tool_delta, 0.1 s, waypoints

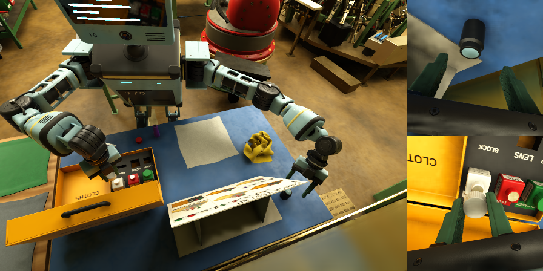R -296 678 321, 0 100 -1, 73 1 68, 29. L 404 728 309, -33 85 -41, 78 0 -63, 69. Base. Camera 812, 5 80 60, 100 -6 0

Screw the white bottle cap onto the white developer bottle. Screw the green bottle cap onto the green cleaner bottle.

R499501515500501497472 L500500500 B500500500
